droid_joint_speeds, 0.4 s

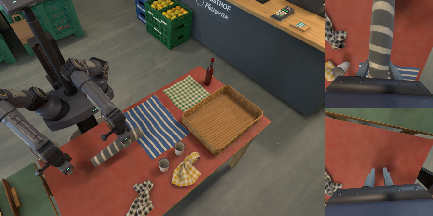R joints 3 33 6 90 -27 61 91, 508 -236 171, 0 0 -100, -97 -25 0, 22. L joints -51 64 -64 76 -144 -70 82, 546 68 178, 0 0 -100, -100 2 0, 53. Torso joints 533. Base. Camera 1110 -100 1216, -47 36 -80, 62 78 -1

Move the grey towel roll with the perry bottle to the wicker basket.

[0.00, 0.00, 0.00, 0.00, 0.00, 0.00, 0.00, 0.80, 0.00, 0.00, 0.00, 0.00, 0.00, 0.00, 0.00, 0.61, 0.000, 0.004, 0.049, 0.000]
